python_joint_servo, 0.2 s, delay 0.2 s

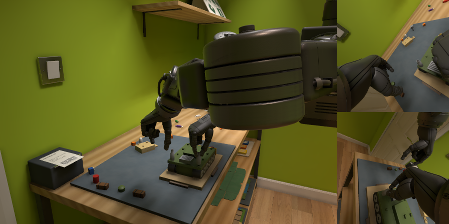R joints 99 0 -116 117 37 -58 97, 359 151 105, 6 7 -100, 70 71 9, 0, tips 13 32 105, 13 48 106, 6 38 52, -9 36 47, -18 35 43. L joints 97 75 -107 132 57 -53 48, 447 233 152, 0 0 -100, -94 34 0, 29, tips 13 -11 104, 12 -68 105, 5 -36 62, -9 -34 56, -18 -33 50. Torso joints 764. Base. Camera 142 760 411, 44 -85 -27, -89 -46 -2
right.servo_j([1.721, -0.001, -2.025, 2.050, 0.643, -1.016, 1.685])
right.gripper.move(0.000)
right.move_thumb(0.013, 0.032, 0.105)
right.move_index(0.013, 0.048, 0.106)
right.move_middle(0.006, 0.038, 0.052)
right.move_ring(-0.009, 0.036, 0.047)
right.move_little(-0.018, 0.035, 0.043)
left.servo_j([1.684, 1.315, -1.862, 2.301, 0.998, -0.926, 0.830])
left.gripper.move(0.029)
left.move_thumb(0.013, -0.011, 0.104)
left.move_index(0.012, -0.068, 0.105)
left.move_middle(0.005, -0.036, 0.062)
left.move_ring(-0.009, -0.034, 0.056)
left.move_little(-0.018, -0.033, 0.050)
torso.move(0.764)
base.move(0.000, 0.000, 0.000)

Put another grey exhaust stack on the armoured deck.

right.servo_j([1.709, -0.002, -2.033, 2.045, 0.628, -1.015, 1.688])
right.move_thumb(0.015, 0.045, 0.100)
right.move_index(0.015, 0.036, 0.102)
right.move_middle(0.006, 0.038, 0.053)
left.gripper.move(0.028)
left.move_thumb(0.012, -0.011, 0.104)
left.move_ring(-0.009, -0.033, 0.056)
